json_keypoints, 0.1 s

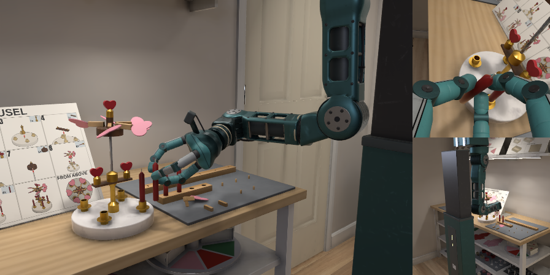R 312 287 932, 34 82 -45, 88 -45 -15, 14, tips 0 -15 152, 13 8 152, -13 8 151. Base. Camera -368 689 1162, 77 -61 -18, -62 -78 0
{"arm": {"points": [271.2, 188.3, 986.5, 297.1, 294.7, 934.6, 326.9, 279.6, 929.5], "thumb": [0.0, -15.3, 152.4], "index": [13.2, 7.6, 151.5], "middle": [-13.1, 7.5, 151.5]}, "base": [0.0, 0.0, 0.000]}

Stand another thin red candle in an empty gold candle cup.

{"arm": {"points": [273.7, 242.4, 983.6, 313.6, 341.6, 928.3, 331.1, 331.9, 927.1], "thumb": [0.0, -5.6, 147.7], "index": [7.2, 1.6, 147.9], "middle": [-6.1, -0.5, 147.0]}, "base": [-0.1, 0.0, 0.000]}
